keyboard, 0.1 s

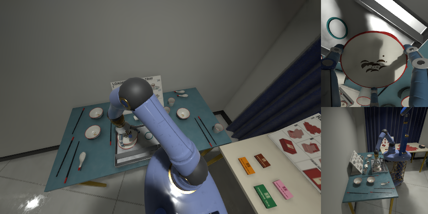R -236 721 328, 4 100 0, -97 4 -23, 139, tips 0 -80 147, 67 37 147, -66 37 148. Base. Camera 1600, 0 78 63, 100 0 0

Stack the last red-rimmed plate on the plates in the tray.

> a4 f3 s2 x15
